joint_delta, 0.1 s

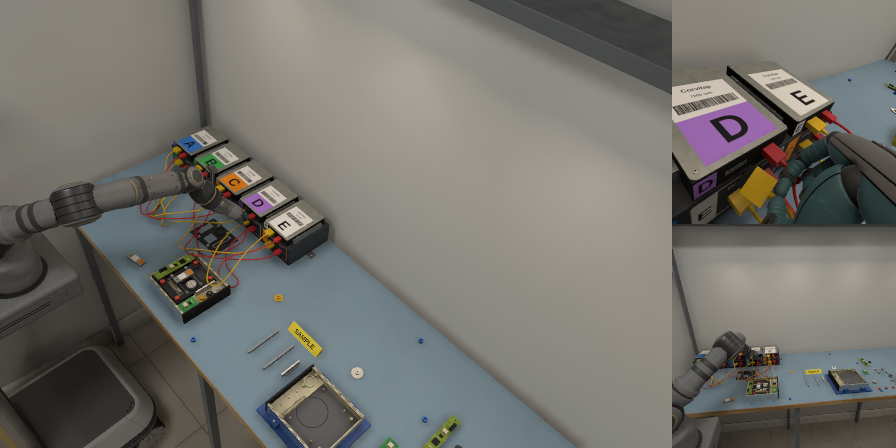R joints 58 56 58 88 87 -47 -62, 605 -208 77, 37 21 -91, 29 -95 -10, 0, tips 15 30 91, 17 42 92, 5 37 54. Torso joints 564. Base. Camera -65 -1083 1203, 55 43 -72, 68 -72 10

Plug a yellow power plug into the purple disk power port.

R438500474460503416491500t500504498i500495497m500500500 B500500500
